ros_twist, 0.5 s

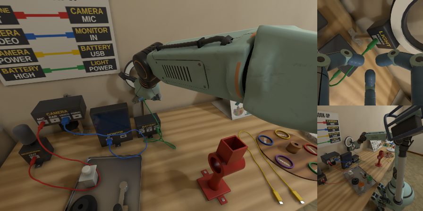R 590 81 200, 65 -4 -76, 33 -89 33, 21, tips 0 -19 133, 16 9 133, -16 9 132. Base. Camera 106 182 487, 78 -26 -56, -32 -95 0

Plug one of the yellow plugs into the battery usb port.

twist: {linear: {x: -0.066, y: -0.035, z: -0.026}, angular: {x: -0.32, y: 0.32, z: 0.54}}
gripper: {position: 0.021}
thumb: {thumb_x: 0.000, thumb_y: 0.000, thumb_z: 0.000}
index: {index_x: 0.000, index_y: 0.000, index_z: 0.000}
middle: {middle_x: 0.000, middle_y: 0.000, middle_z: 0.000}
cmd_vel: {linear: {x: 0.000, y: 0.000}, angular: {z: 0.000}}
